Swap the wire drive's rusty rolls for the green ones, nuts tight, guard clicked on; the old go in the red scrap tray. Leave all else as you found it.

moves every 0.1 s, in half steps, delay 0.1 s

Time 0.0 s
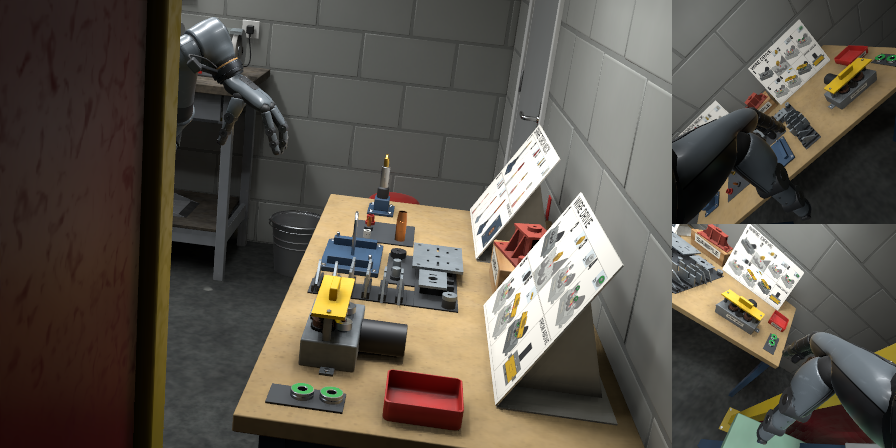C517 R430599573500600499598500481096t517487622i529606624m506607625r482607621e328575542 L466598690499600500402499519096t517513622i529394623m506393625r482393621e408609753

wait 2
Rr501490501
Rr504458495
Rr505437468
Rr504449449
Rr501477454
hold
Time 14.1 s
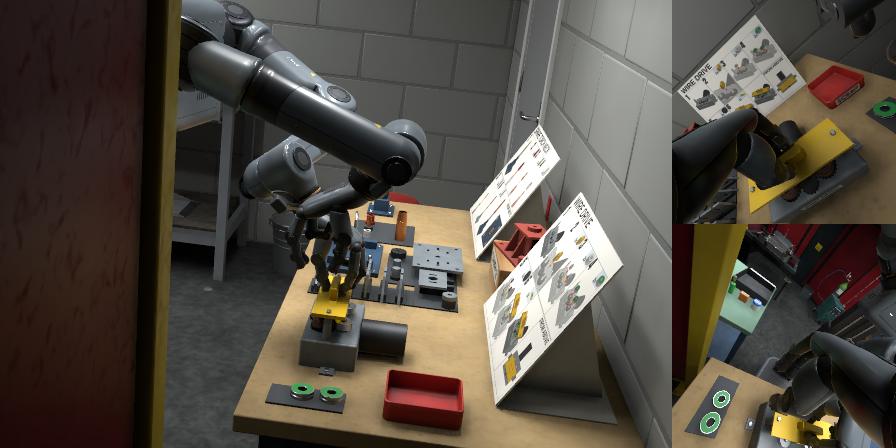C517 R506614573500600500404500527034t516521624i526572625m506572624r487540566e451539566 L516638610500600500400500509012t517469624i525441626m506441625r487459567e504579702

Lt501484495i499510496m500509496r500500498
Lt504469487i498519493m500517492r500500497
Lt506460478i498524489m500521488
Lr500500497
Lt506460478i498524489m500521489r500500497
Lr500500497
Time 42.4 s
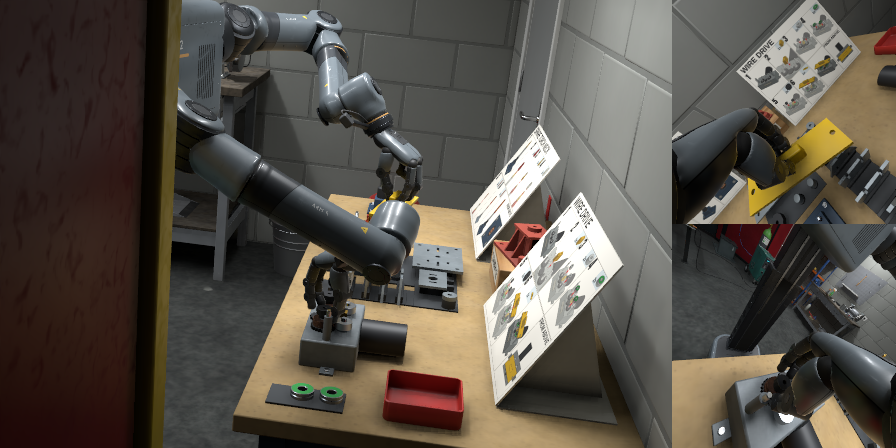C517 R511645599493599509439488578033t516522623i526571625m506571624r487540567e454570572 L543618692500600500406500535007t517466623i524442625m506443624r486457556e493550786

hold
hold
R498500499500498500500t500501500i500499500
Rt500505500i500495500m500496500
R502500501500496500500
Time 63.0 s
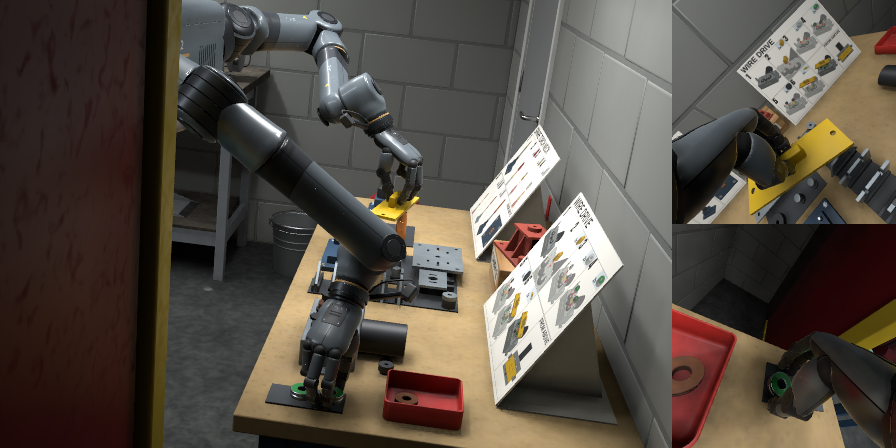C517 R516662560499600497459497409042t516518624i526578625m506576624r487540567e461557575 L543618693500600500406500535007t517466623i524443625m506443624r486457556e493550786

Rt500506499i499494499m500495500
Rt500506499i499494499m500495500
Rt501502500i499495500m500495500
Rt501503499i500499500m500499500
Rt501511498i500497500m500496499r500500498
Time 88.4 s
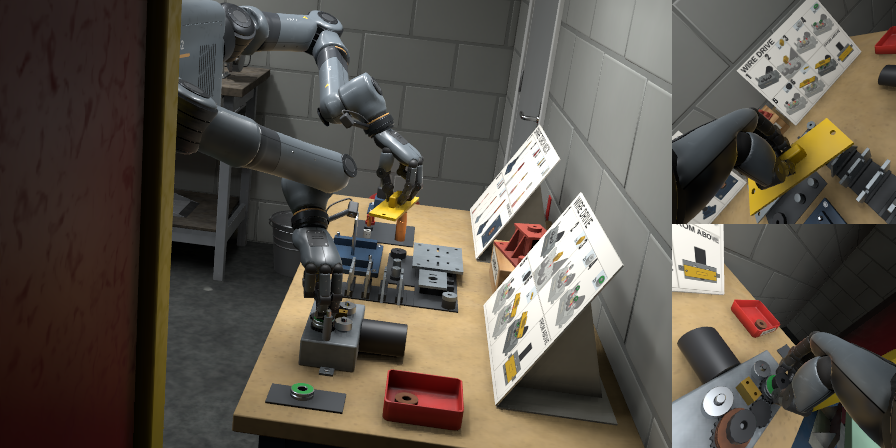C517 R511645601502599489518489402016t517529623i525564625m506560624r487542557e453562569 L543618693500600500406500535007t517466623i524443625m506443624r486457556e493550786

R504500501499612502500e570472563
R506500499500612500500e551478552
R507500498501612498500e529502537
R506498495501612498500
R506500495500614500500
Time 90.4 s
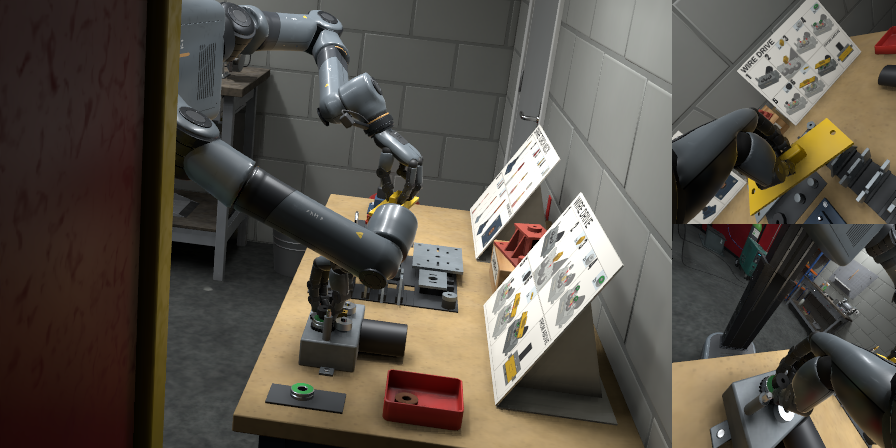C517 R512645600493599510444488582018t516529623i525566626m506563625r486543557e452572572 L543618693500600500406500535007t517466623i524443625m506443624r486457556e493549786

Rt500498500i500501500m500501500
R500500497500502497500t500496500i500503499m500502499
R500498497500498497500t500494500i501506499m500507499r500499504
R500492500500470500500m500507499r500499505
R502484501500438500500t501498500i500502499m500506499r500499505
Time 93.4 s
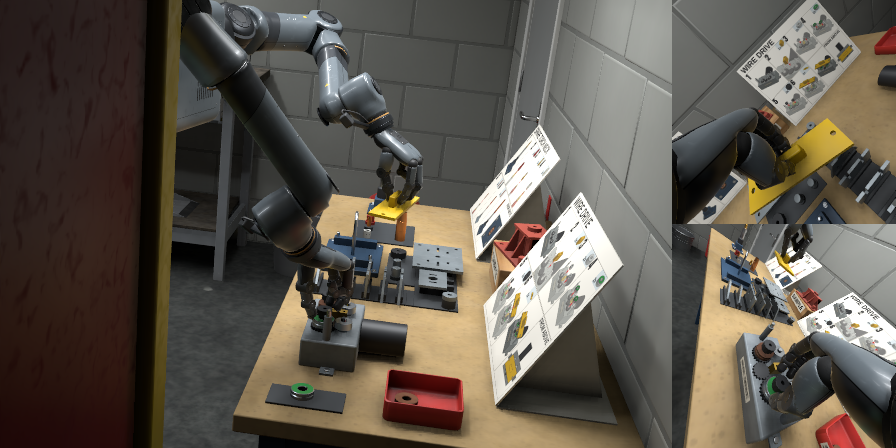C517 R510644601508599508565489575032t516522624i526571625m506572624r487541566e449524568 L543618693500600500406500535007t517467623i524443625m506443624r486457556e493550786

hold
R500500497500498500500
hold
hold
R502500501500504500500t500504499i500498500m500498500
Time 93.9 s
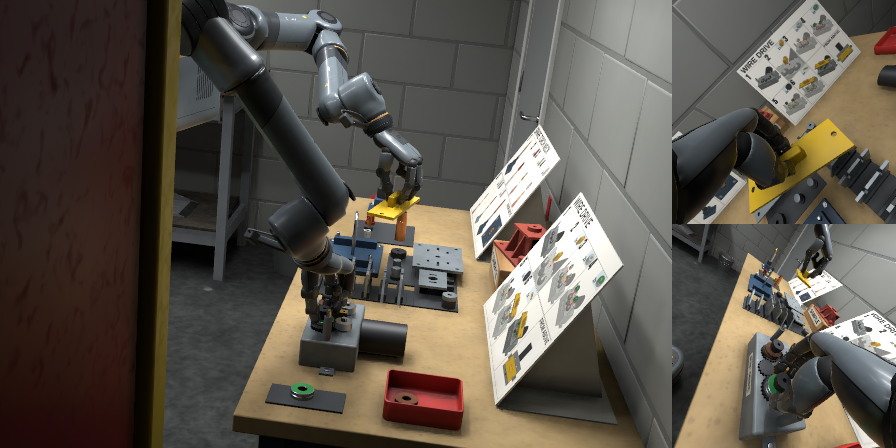C517 R510645600506599510551488585032t516522624i526571625m506572624r487541566e453526570 L543618693500600500406500535008t516467623i524443625m506443624r486457556e493550786

Rt500507500i500495500m500495500
R498498499500504500500t500506500 Lt507461480i498525487
R498498499500504500500t500504500i500495500m500495500
R500500500500504500500t500505500i500495500m500495500
Ri500499500m500495500
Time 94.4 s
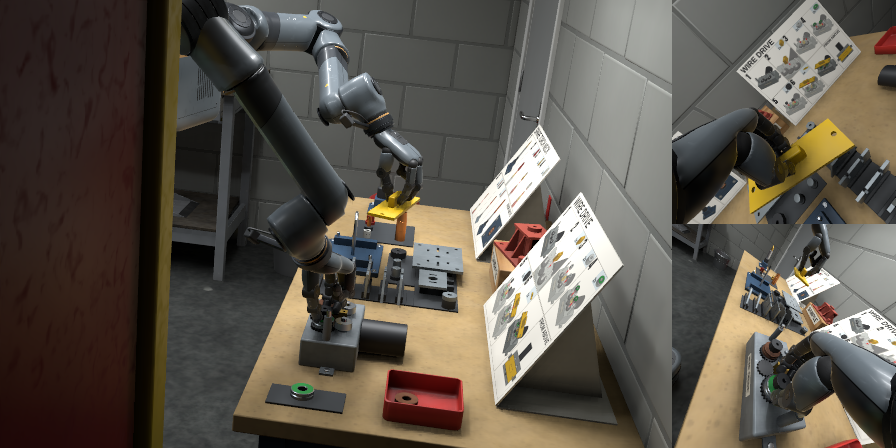C517 R510645600506599510554489584022t516528624i525567625m506566624r487541566e453525570 L543618693500600500406500535008t516467623i524443625m506443624r486457556e493550786

R500500500500502500500t500501500i500499500m500499500
R500500500500506500500t501511496i500495498m500497498r500500499
R500500500500524500500t502520493i499490497m500493496r500500497
R500500500500542500500
R500500500500556500500m500492497r500500497
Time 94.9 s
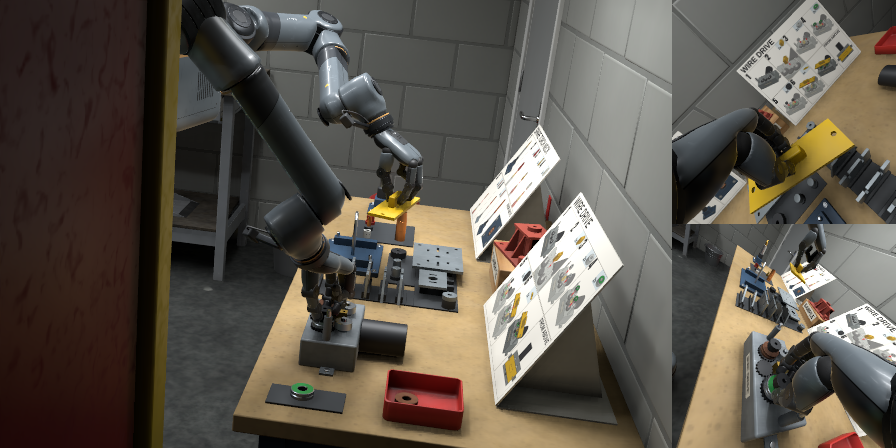C517 R510645600507599509558489581018t516530624i525565624m506564624r487541566e451525569 L543618693500600500406500535008t516467623i524443625m506443624r486457556e493550786

R502500501500566500500t503518494i499490497r500500497
R500500503500570500500t503521493i499489497m500491497
R497500500500568500500t504524491i499488496m500490496r500500497
R497500498500566500500t505526490e427572464
R498500499500566500500t505525491i499488496r500501497
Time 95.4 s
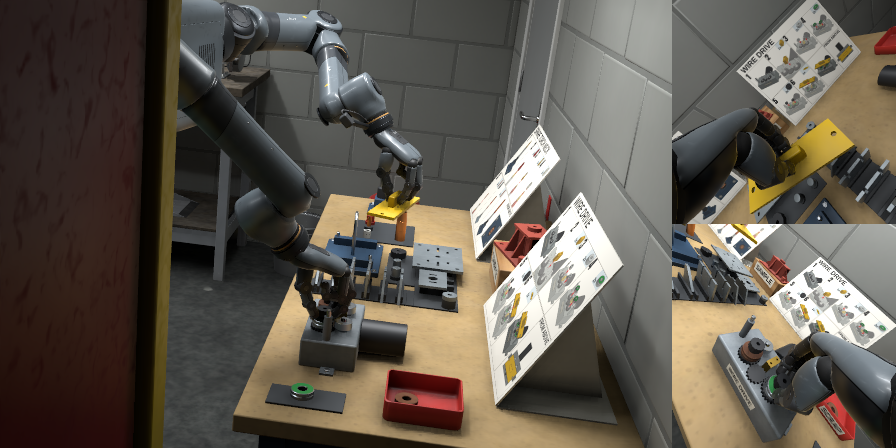C517 R510646601510599503594489531017t515531623i525564624m506563624r487541561e434534559 L543618693500600500406500535008t516467623i524443625m506443624r486457556e493550786

R500498500500576497500i499486496m500489496
R502500501500594497500r500501498
R503500500498608499500e559558518
R503500500498614499500
R504500501497614500500
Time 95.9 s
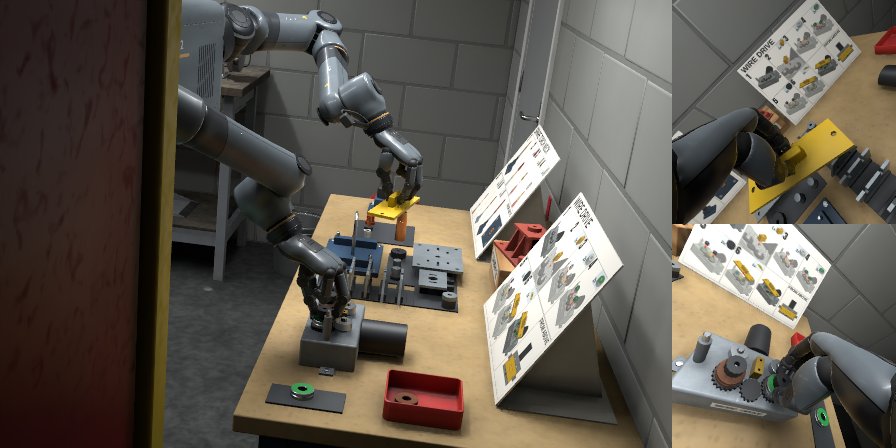C517 R510645601510599496589489455016t517531623i525565625m506563624r487542557e435550558 L543618693500600500406500535008t516467623i524443625m506443624r486457556e493550786

R504500501499614502500
R503500500499614502500e582546560
R501502496499616502500e584516564
R503500500500614503500e580488563
R501500498499614502500e570474561
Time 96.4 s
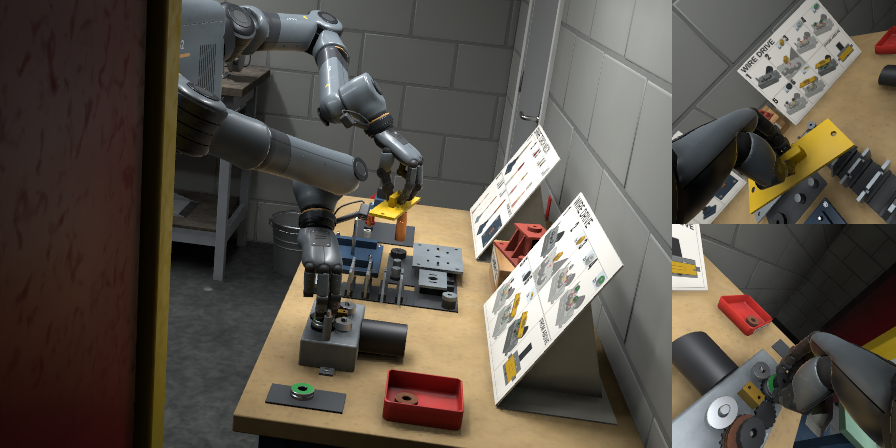C517 R511645601501599489504489401016t516531623i525564625m506563624r487542557e457563572 L543618693500600500406500535008t516467623i524443625m506443624r486457556e493550786

R502500497499612502500e558472556
R502498497500612500500e537490543
R502498497501612498500e518508526
R502498494501612498500
R502498494502614501500
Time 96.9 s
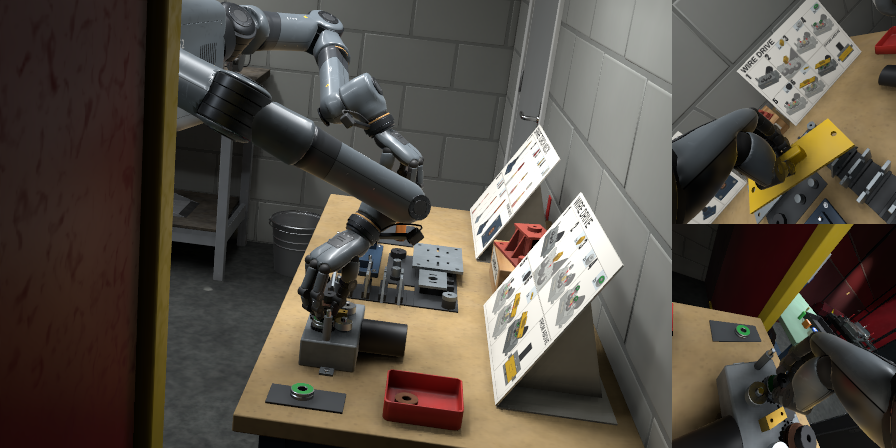C517 R512646601491599494415489448016t516531623i525564625m506563624r487542557e469560585 L543618693500600500406500535008t516467623i524443625m506443624r486457556e493549786

R501498496502612501500
R499498494500612500500
R499498494500614500500
R499498494500604500500
R501498496501582498500
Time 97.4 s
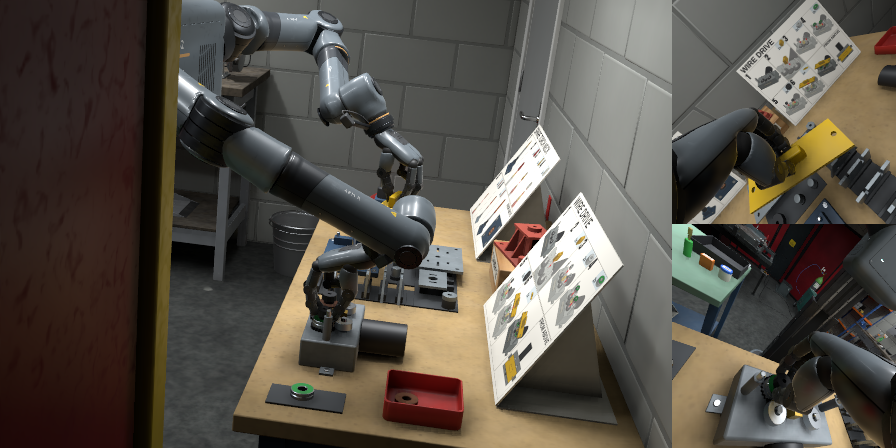C517 R512646600490599505414489549016t516531623i525565625m506564625r487542557e462569579 L543618693500600500406500535008t516467623i524443625m506443624r486457556e493549786

R500498497501556498500e456498462
R501496498501526498500
Lt508461479
hold
hold
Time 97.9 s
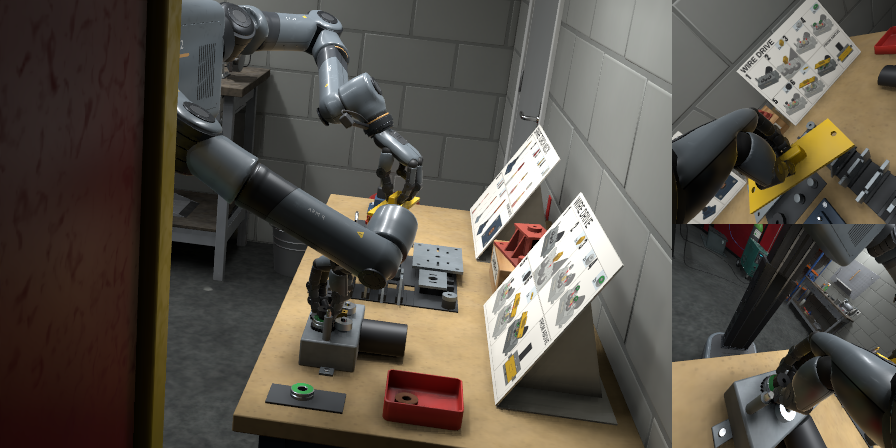C517 R511646600493599510443488581016t516532623i525565625m506564625r487542557e453570572 L543618693500600500406500535008t516467623i524443625m506443624r486457556e493550786

R503498500498500499500t502513496i499492498m500493497
R503498500498502499500t500501500i500499500m500499500
Rt500499500i500501500m500501500
R501498498500502497500t500499500i500501500m500501500
Rt500498499i500501499m500502499
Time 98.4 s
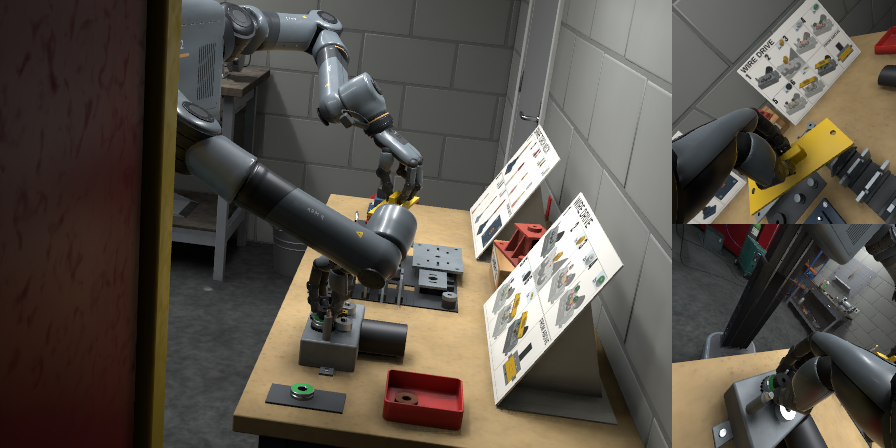C517 R511646600493599509444488582020t516530623i525567625m506566625r487542557e453570572 L543618693500600500406500535007t517467623i524443625m506443624r486457556e493549786

R500500500500502500500t500497499i500502499m500502499
R500500500500502500500t500493500i501505499m500505499r500499503
R500498500500498500500r500499505
R500490500500470500500m500503500r500498506
R500484503500438500500i500499500r500499506
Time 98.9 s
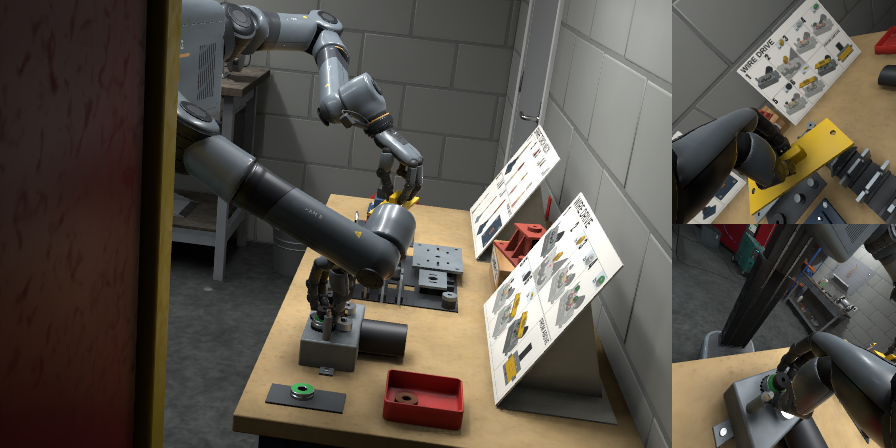C517 R512645600494599510446489583029t516525623i526571624m506570624r487541559e452570571 L543618693500600500406500535007t517467623i524443625m506443624r486457556e493550786

R501486506498410499500t501499500
R502492507498394499500m500499500r500500503
R502494507500386500500
R501498506497384500500
R498500503497386500500
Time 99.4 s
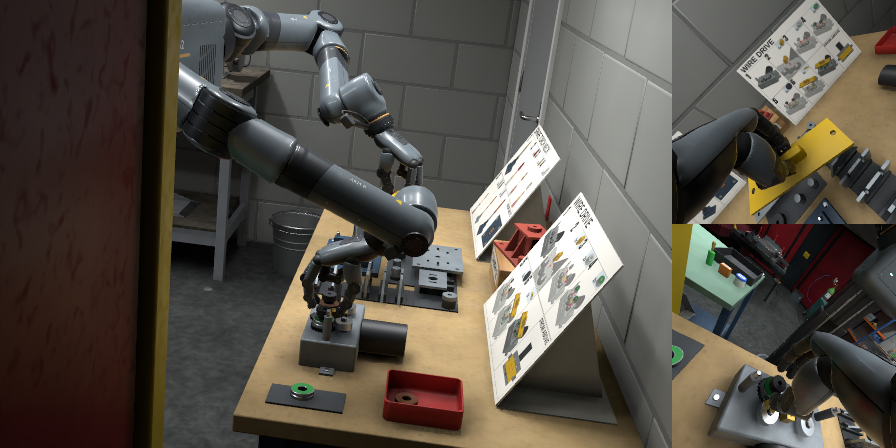C517 R512643600490599503402489517032t517523623i526571624m506571624r487540566e466565582 L543618693500600500406500535007t517467623i524443625m506443624r486457556e493550786

R498498503497386500500
R496498502498386499500
R495500504500384500500
R495500504499386502500
R496498502497386500500
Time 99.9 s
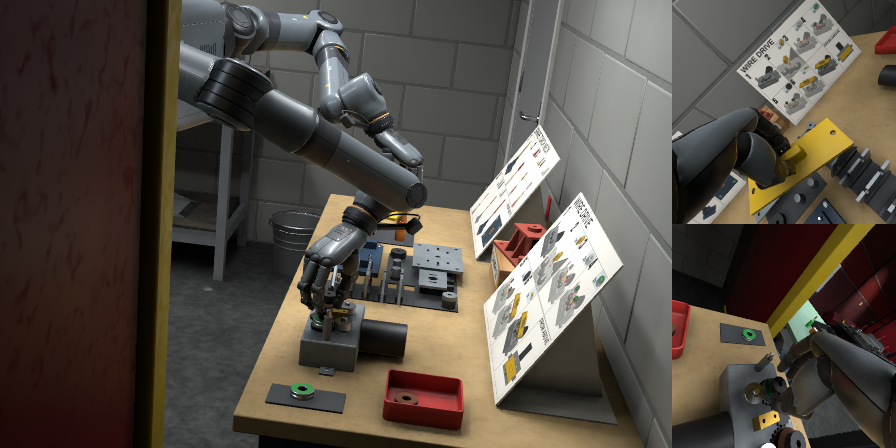C517 R512643601493599493429490430032t517523623i526571624m506571624r487540566e469553583 L543618693500600500406500535007t517467623i524443625m506443624r486457556e493550786

R496500502498388499500
R494500501500388500500
R494500498500388500500
R494498498500388500500
R498498496500388497500m500504501e442442461
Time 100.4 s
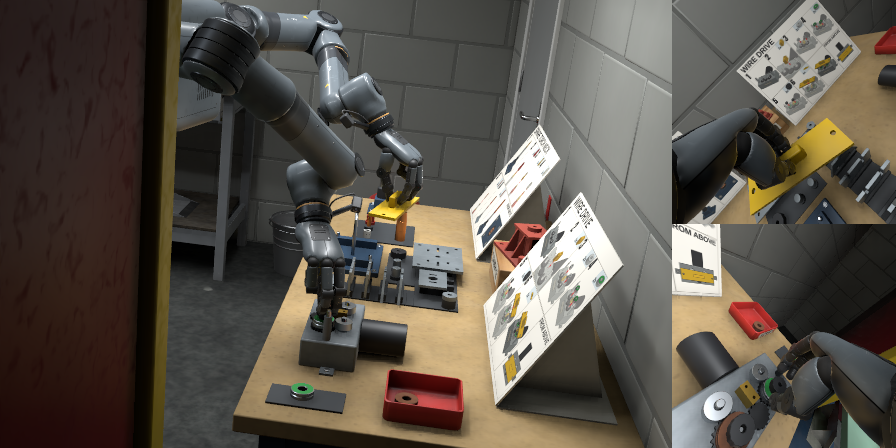C517 R511643601503599489527489404031t517523623i526571624m506570624r487540566e463538576 L543618693500600500406500535007t517467623i524443625m506443624r486457556e493550786

R499502494501388498500
R498502496502388501500e416468451
R496500495502388501500e394496442
R496500492500388500500e404508452
R499500492501388498500e453492482
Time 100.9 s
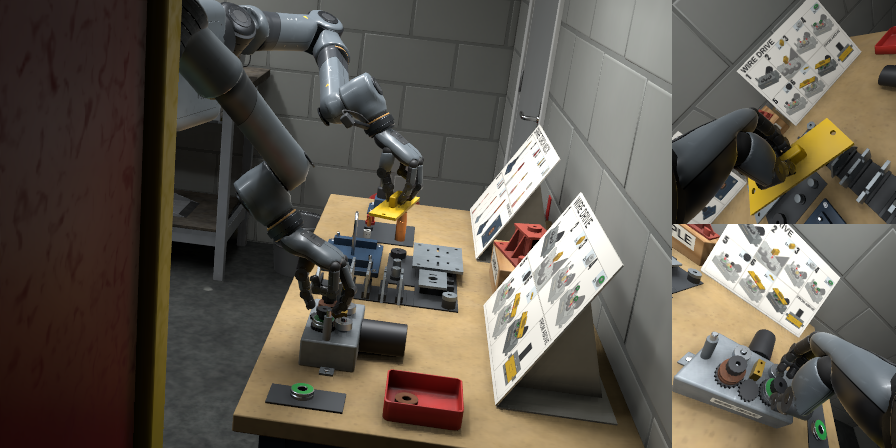C517 R510643602510599498599490487032t517522623i526571624m506572625r487540566e443529563 L543618693500600500406500535007t517467623i524443625m506443624r486457556e493550786

R503502492503386500500m500499500
R509506494504390498500e579466548
R511510496501410498500e584486549
R511512496501434498500e562508534
R502510497502464501500e534512518
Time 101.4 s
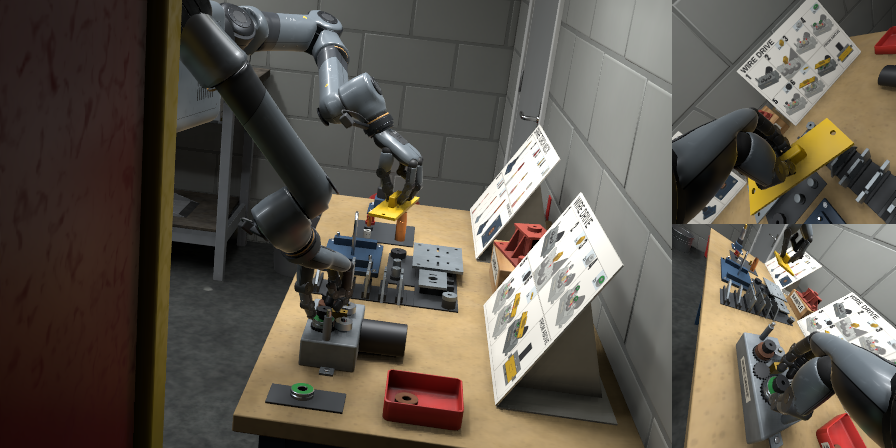C517 R510644601508599508565488575032t517522623i526571624m506571625r487540566e449524568 L543618693500600500406500535007t517467623i524443625m506443624r486457556e493550786

R500504497500488500500e512506507
R500500497
hold
Rt500501500i500498500m500497500
Rt500504500i500496500m500495500
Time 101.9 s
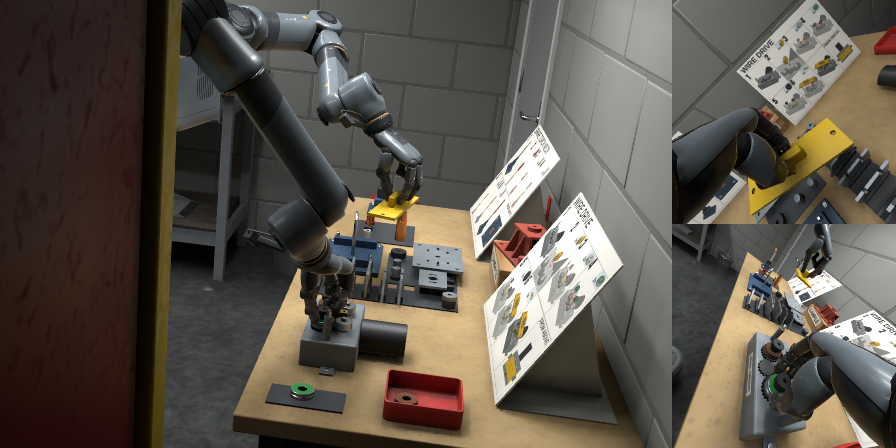C517 R510645600507599510552488585032t517522623i526571624m506571625r487540566e453526570 L543618693500600500406500535007t517467623i524443625m506443624r486457556e493550786

R500500500500502500500m500495500
R500500500500504500500i500496500m500495500
R500500500500504500500t500503500i500496500m500495500
R500498500500504500500i500496500m500495500
Rt500503500i500501500m500500499
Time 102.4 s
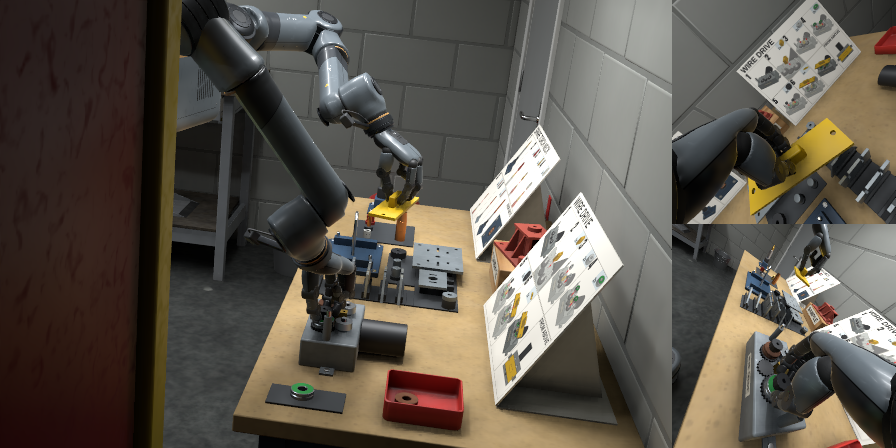C517 R510646600507599509553488584023t517526623i525567624m506565625r487540566e453526570 L543618693500600500406500535007t517467623i524443625m506443624r486457556e493550786

R498500499500504500500t500499500i500500499m500498499
R498500499500508500500t501515496i499492498m500491496r500500499
R498500499500522500500t503530488i499483495m500483493r500500497
R498500499500540500500t504532487i499483495m500483492
R497498500500556500500t503527489i499486495m500485493r500500497
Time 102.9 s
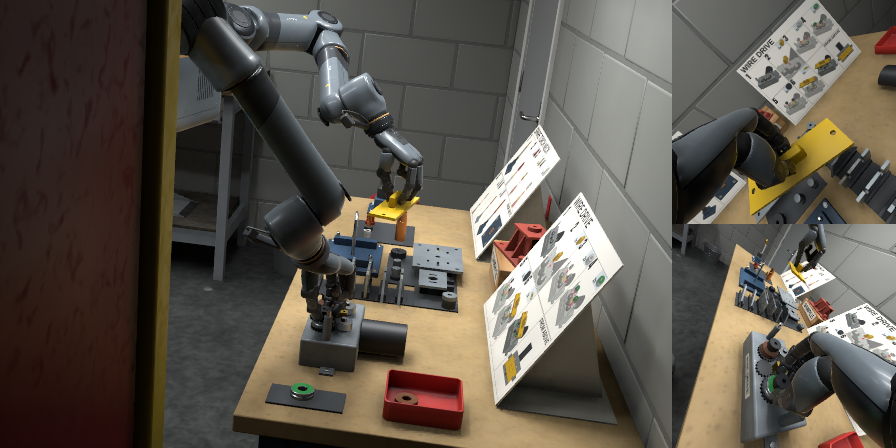C517 R510646600507599509561489579017t517530623i525564624m506562624r487540565e451525569 L543618693500600500406500535007t517467623i524443625m506443624r486457556e493550786

R499498502502566501500t504530487i499483494m500484492r500500497 Lt506461479i498524488m500518490
R498500503503570500500t505536483i498480492m500481490r500500497
R496500502500570500500t505538481m500480490r500500497e406574448
R496500499500566500500t506538481r500500497e428570465
R497498500500566500500i498480492
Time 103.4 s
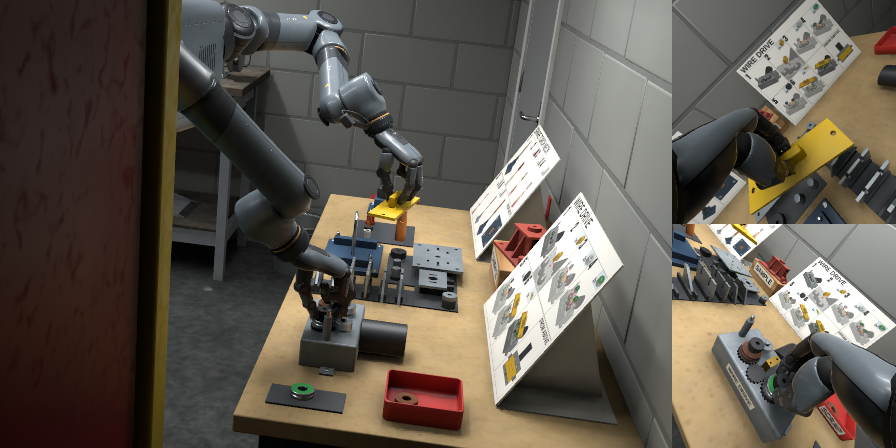C517 R510646601510599503594489531016t516531622i525564624m506562624r487540560e434535559 L543618693500600500406500535008t517467623i524443625m506443624r486457556e493550786

R499498502498576499500
R500500503500594497500t506536482i498478492r500501499
R502500501500608497500e558558516
R502498501501614498500
R503498502500614500500i498478491r500501499
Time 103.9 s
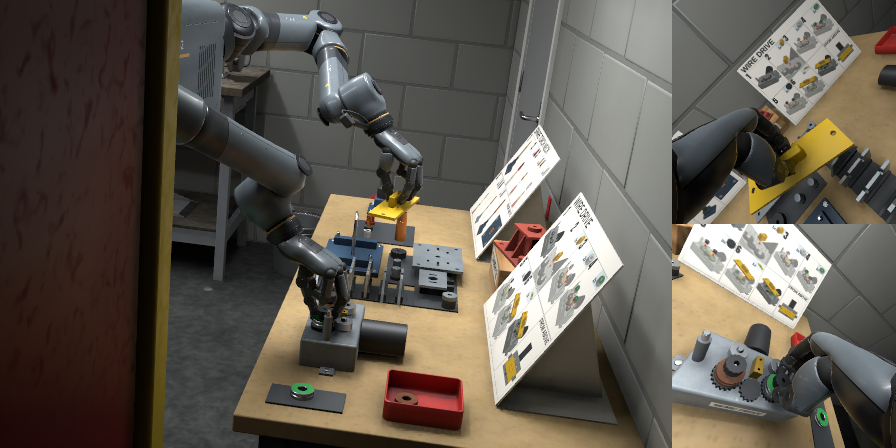C517 R510646601510599495589489455015t517531622i525565624m506561624r487541558e435550558 L543618693500600500406500535008t517467623i524443625m506443624r486457556e493550786

R503500502497614500500
R504500501499614502500e581548559
R503500500502614501500e580520563
R504500501500612500500e579494565
R503500500499612502500e573476563
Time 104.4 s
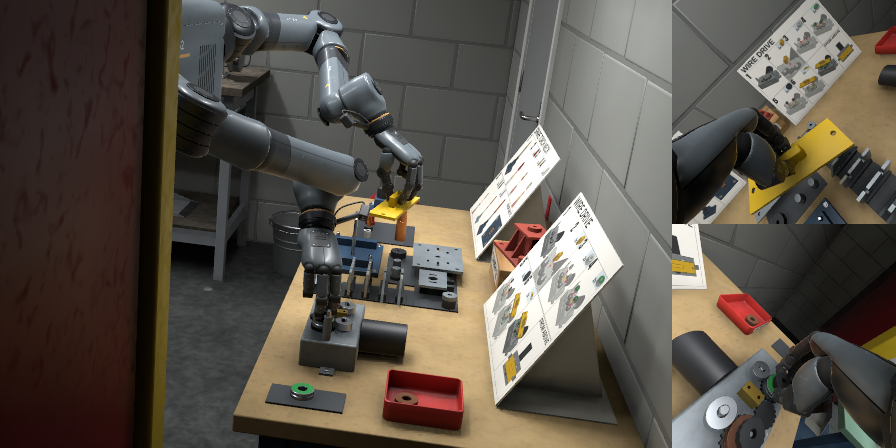C517 R511646601500599489503489401015t517531622i525564624m506561624r487542557e457563572 L543618693500600500406500535008t517467623i524443625m506443624r486457556e493550786

R504498498500614500500e559468555
R505498496500614500500e539486545
R505498496500614500500e518506529
R504498495501612498500
R505498494501612498500
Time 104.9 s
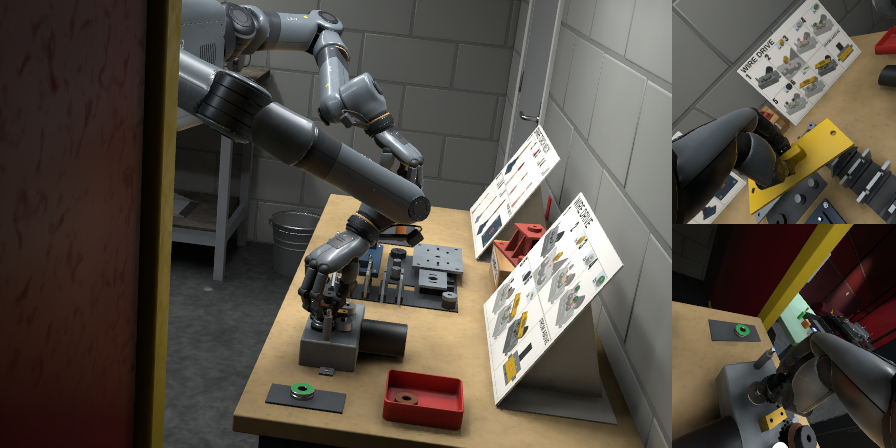C517 R511646601490599494415488449015t517531622i525564624m506561624r487542557e470560585 L543618693500600500406500535008t517467623i524443625m506443624r486457556e493549786

R503498492500612500500
R502498494500614500500
R500498493501614498500
R500496493501604498500t508535484i498480492m500481490r500501499
R500496493500584500500
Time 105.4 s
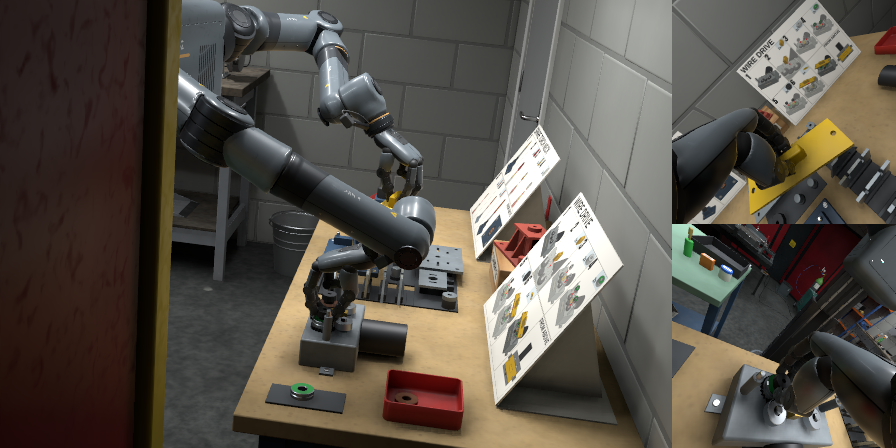C517 R512646600490599505413488548015t514531622i525564624m506562625r487542557e462569579 L543618693500600500406500535008t517467623i524443625m506443624r486457556e493550786

R501496496498558499500t511536482i498478491m500480489
R502496497500528497500
Rt512537482i498479491
R502496497501502498500
hold
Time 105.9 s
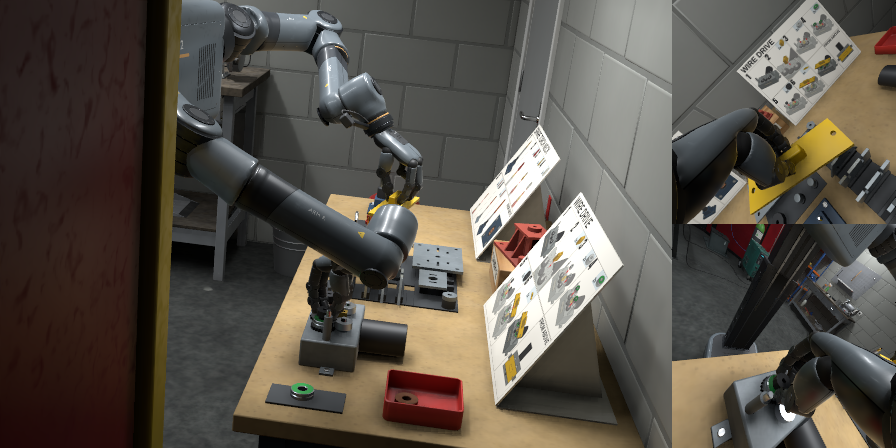C517 R511646600493599509442488581015t513531622i525564624m506562625r486543556e453571572 L543618693500600500406500535008t517467623i524443625m506443624r486457556e493550786

Rt507522493i499488496m500488495
Rt501502500i500499500m500499500
Rt500499500i500501500m500501500
Rt500499500i500502500m500501500
Rt500499499m500501499
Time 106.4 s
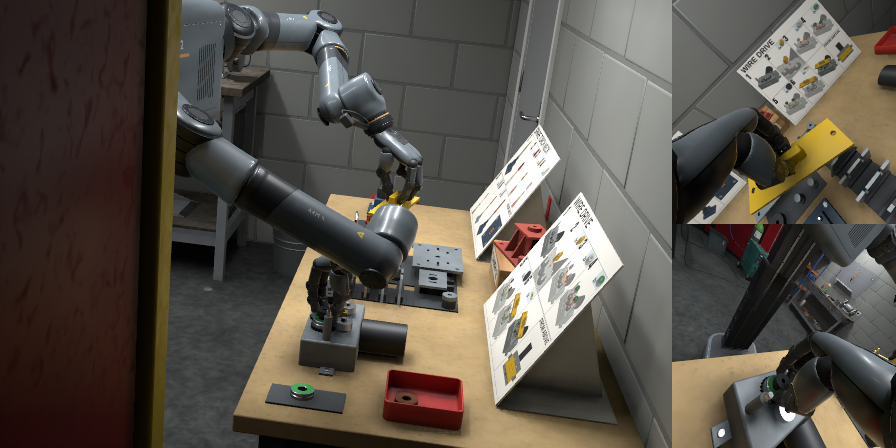C517 R511646600493599510443488581020t512529623i525566625m506565626r486543556e453571572 L543618693500600500406500535008t517467623i524443625m506443624r486457556e493550786

Rt500498500i500502500m500501499
R501500498498500499500t502492501i501507500m500508499r500499503
Rt503493501i501508500m500508499r500498506
Rt503495501r500497507
Ri500501500m500501500r500499506
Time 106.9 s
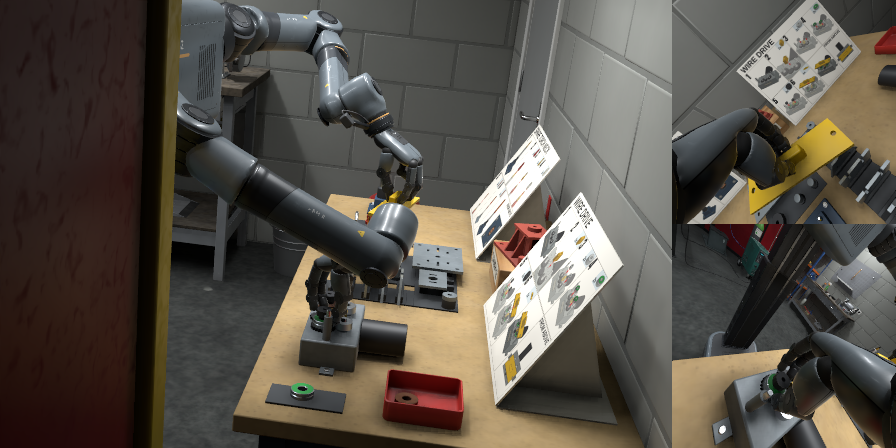C517 R512646600494599509443489581034t515523623i526575625m506573624r487541560e453571572 L543618693500600500406500535008t517467623i524443625m506443624r486457556e493550786

R499492502495500496500t502499500i500497500r500500505
R498474503486500489500
R498458519483508489500
R500452553489522494500
R505460576497532498500
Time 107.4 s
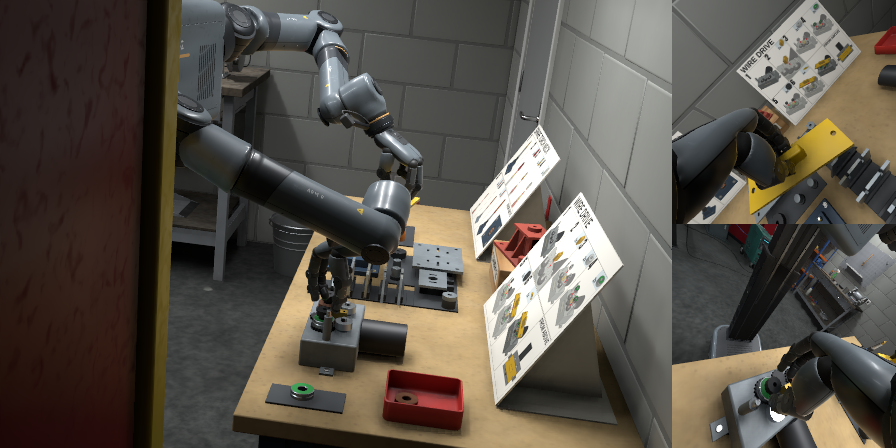C517 R512640602500600500446500584035t517521623i526572625m506573625r487540566e450567568 L543618693500600500406500535008t517467623i524443625m506443624r486457556e493550786

R507480580500532500500e496492495
R504498564502524501500
R502510534502512501500
R500512510503506500500
R500508500
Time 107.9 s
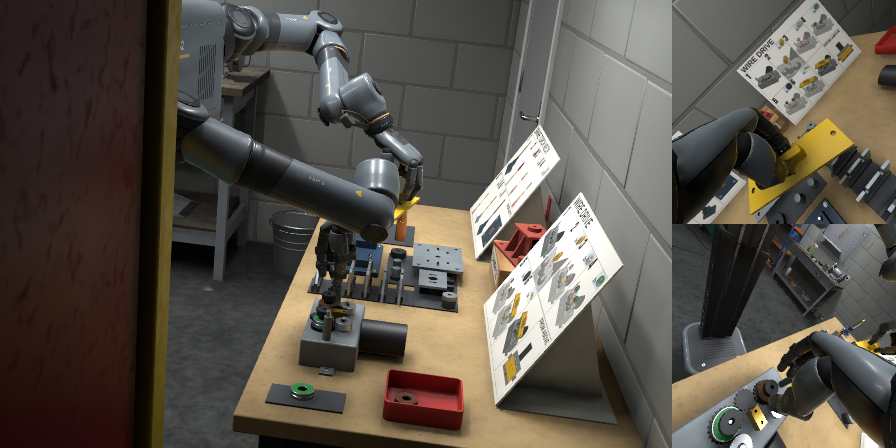C517 R513637618500600499464501593035t517521623i526572625m506573625r487540566e448565567 L543618693500600500406500535008t517467623i524443625m506443624r486457556e493550786

hold
hold
hold
hold
hold
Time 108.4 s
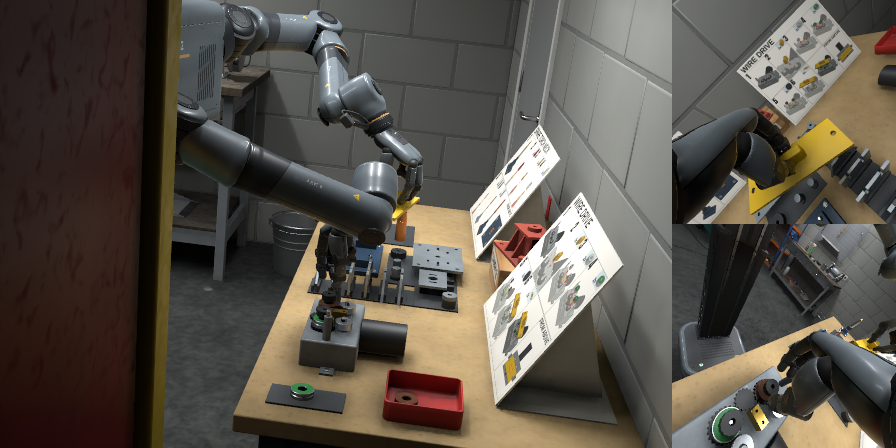C517 R513638618500600500465500594035t517521623i526572625m506573625r487540566e448566567 L543618693500600500406500535008t517467623i524443625m506443624r486457556e493550786

R497500498
R496500499
hold
hold
hold
R500514500
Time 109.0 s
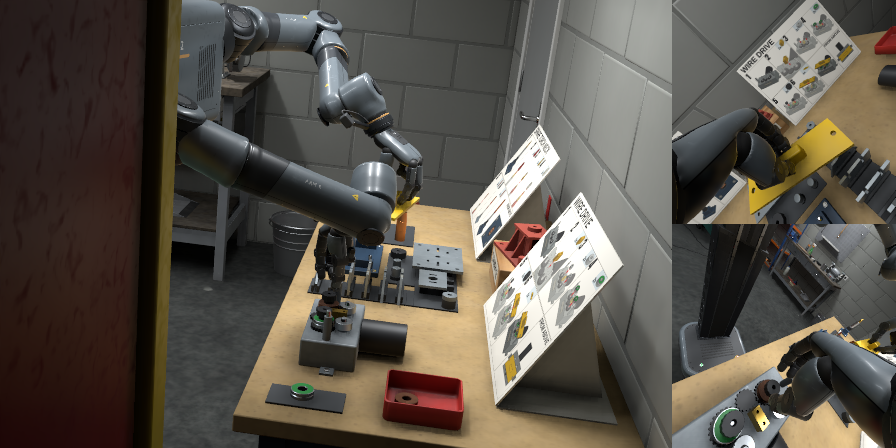C517 R513638618500600500465500594035t517521623i526572625m506573625r487540566e448566566 L543618693500600500406500535008t517467623i524443625m506443624r486457556e493550786

R500528503
R500532503
R500528503
R500522500
R499514502
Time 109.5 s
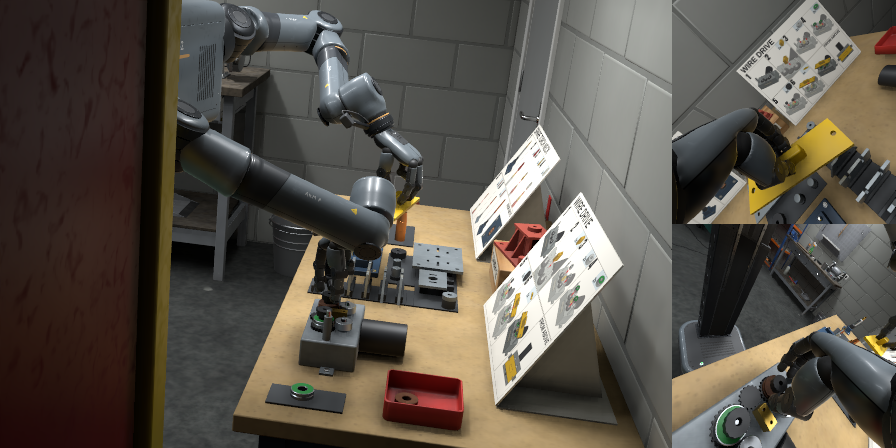C517 R513644618500600500465500594035t517521623i526572625m506573625r487540566e449569568 L543618693500600500406500535008t517467623i524443625m506443624r486457556e493550786

hold
hold
hold
Rt500504500i500495500m500495500
hold
Ri499495500m500495500
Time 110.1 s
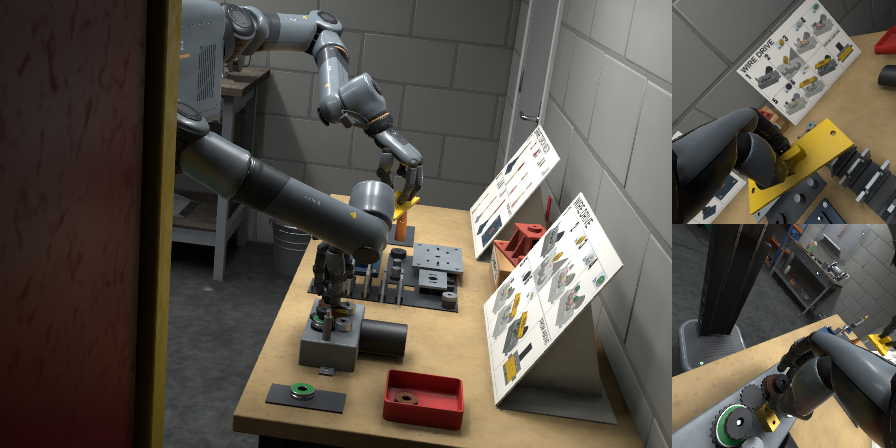C517 R513645618500600500465500594030t517523623i526570625m506570625r487540566e449569568 L543618693500600500406500535008t517467623i524443625m506443624r486457556e493550786

R498500499t500503500i499495500m500495500
Rt500503500i499495500m500495500
R500500500i499494500m500495500
Rt500503501i500499500m500500499
Rt500499500i500498499m500499499
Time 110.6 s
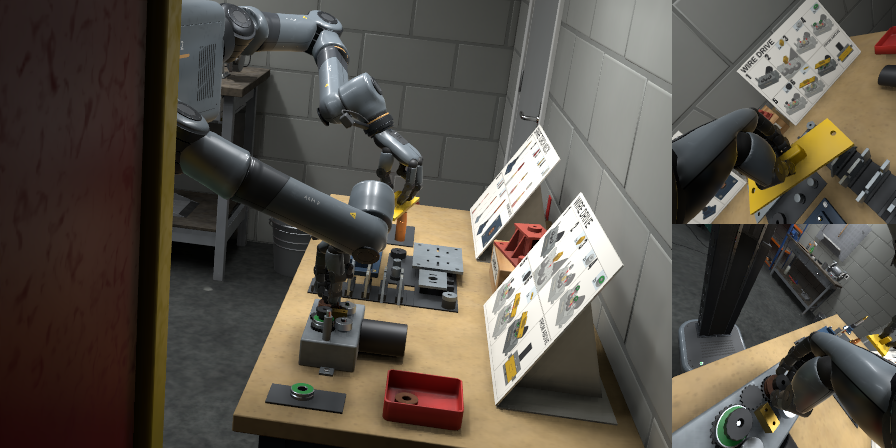C517 R512645619500600500465500594021t517527623i525564625m506564625r487540566e449569568 L543618693500600500406500535008t517467623i524443625m506443624r486457556e493550786

Rt501515496i499490497m500492497r500500499
Rt503530488i498481494m500484494r500500497
Rt505540480i498475490m500479490
Rr500500497
Rt505539481i498475490m500479490r500500497
hold
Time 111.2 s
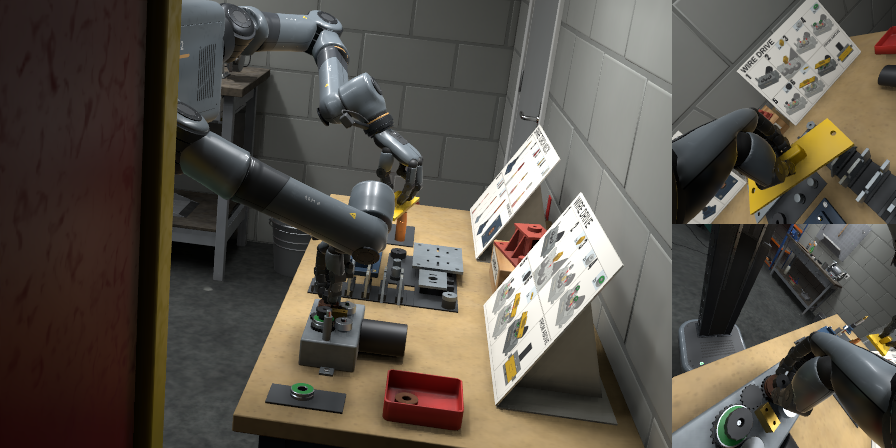C517 R512646618500600500465500594016t517530623i525563625m506562624r487541563e449569568 L543618693500600500406500535008t517467623i524443625m506443624r486457556e493550786

Ri498475489r500500497
hold
Rt506540480r500501497
R501500498500486500500
R500500500500462500500
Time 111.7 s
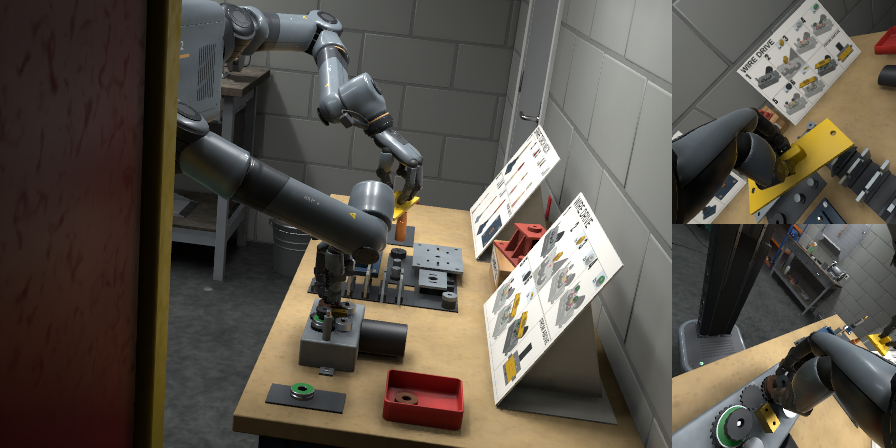C517 R512645618500600500464500593015t517530623i525562625m506562624r487541559e449569568 L543618693500600500406500535008t517467623i524443625m506443624r486457556e493550786

R500500500498432499500r500501498
R500500500498406499500 Lt507460479
R500500500500392500500
R499500502499388502500
R499500502497388500500
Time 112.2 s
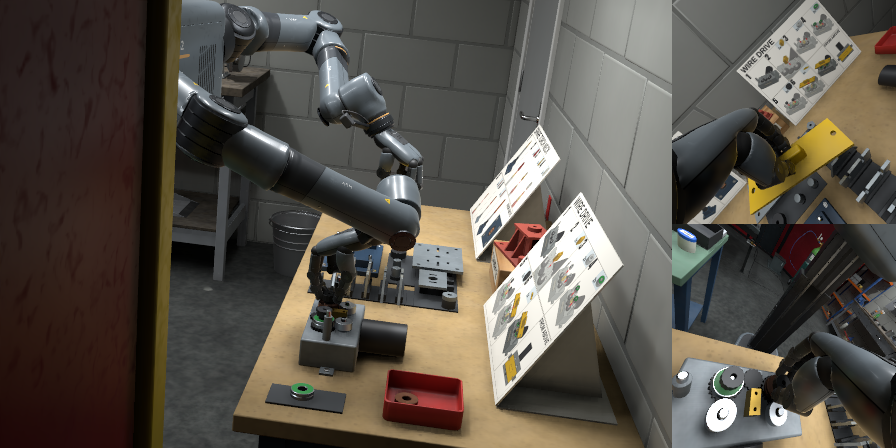C517 R512645618501600501414500552015t517530623i525562625m506561624r486542556e462568578 L543618693500600500406500535007t517467623i524443625m506443624r486457556e493550786

R499500502498388499500
R498500503500386500500
R498500503500384500500
R496502502498386499500
R496502502498386499500
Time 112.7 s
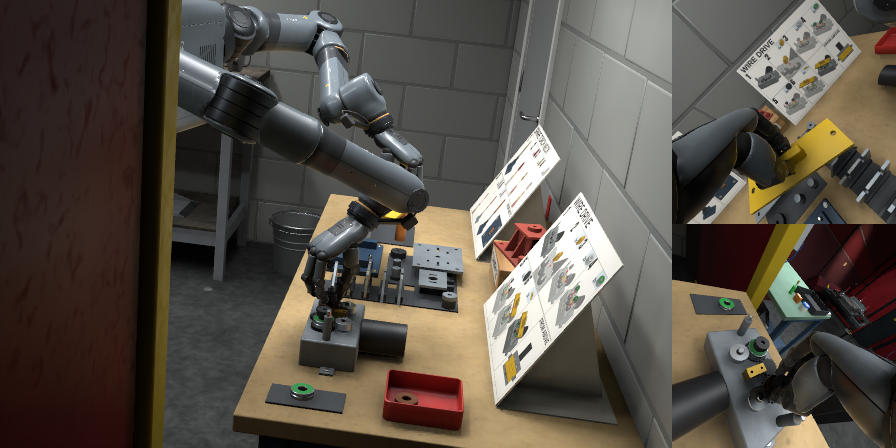C517 R513645618500600500412500452015t517529623i525562625m506561624r486542556e471560588 L543618693500600500406500535007t517467623i524443625m506443624r486457556e493550786

R496500502500388500500
R496502502500386500500
R496502502500388500500
R494502501500386500500
R494502501500386500500
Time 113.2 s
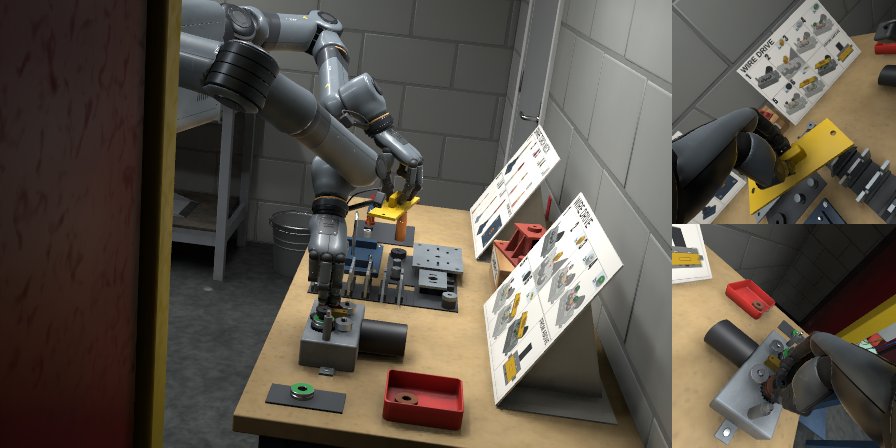C517 R513645619500600500509500400015t517530623i525562625m506561624r486542556e471548585 L543618693500600500406500535007t517467623i524443625m506443624r486457556e493550786

R496502499500386500500e468444466
R496502499502386501500
R496502499502388501500
R496502499500388500500e454452468
R496502499500386500500e453458469
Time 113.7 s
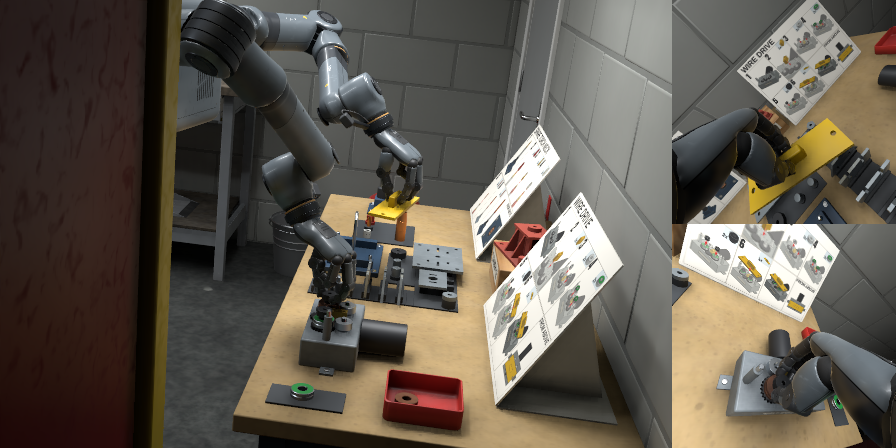C517 R512645619500600499591500458015t517529623i525562625m506561624r486542556e462534576 L543618693500600500406500535007t517467623i524443625m506443624r486457556e493550786

R496502499500388503500e448476463
R494504501502386504500e471478483
R494504501503398500500
R497502500504418498500
R497502500502446501500
